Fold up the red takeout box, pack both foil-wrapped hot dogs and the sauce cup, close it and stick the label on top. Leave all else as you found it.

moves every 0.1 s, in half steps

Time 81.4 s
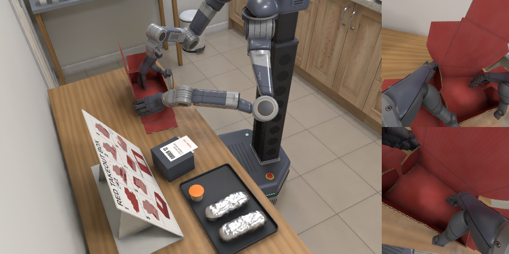C543 R445723569531595508409533476096t515491623i521605625m504606625r488606622l472605602e485703633 L446718531482554582595489528096t519538605i521371608m504370608r487369604l469375583e557698480

Rm500507500 Lt495499501
Le506502504
L501508508496502506500t492498502i503503501
Lt490498502i503502501
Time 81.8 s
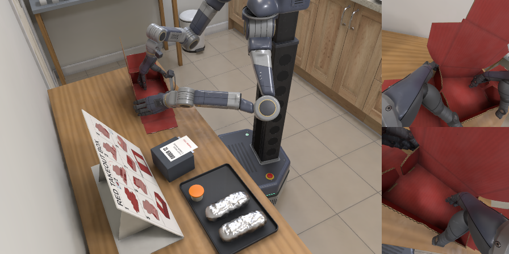C543 R445723569531595508409532476096t515490623i521605625m504607625r488606622l472605602e485703633 L446719531481554582596491528096t523538605i521372608m504370608r487369604l469375583e558698481

Lt489498502
Rm500506500 Lt488498502i503501501
Lt487498501
Lt486498501
Lt485497501
Lt483497501i503501501
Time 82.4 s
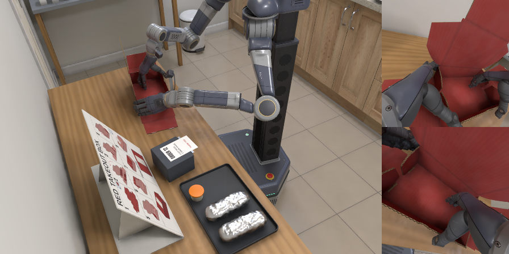C543 R445723569531595508409532476096t515490623i521605625m504607625r488606622l472605602e485703633 L447719531482554582596491528096t522537606i521371608m504370608r487369604l469375583e557698480

Lt482497501
Rm501505500 Lt481496501
Lt480496501
Li503502501
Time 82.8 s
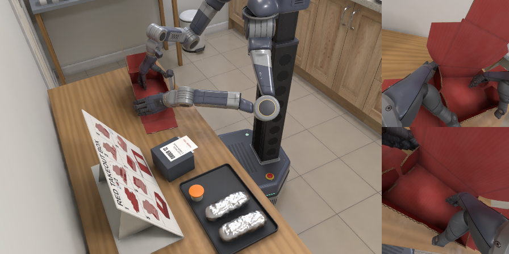C543 R445723569531595508409532476096t516490623i521605625m504607625r488606622l472605602e485703633 L447718532482553582595490528096t519537606i521370607m504370608r487369604l469375583e557697480

hold
Rm500505500
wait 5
Rm500504501
hold
hold
Li504501501
Lt482495502
Rm500504500
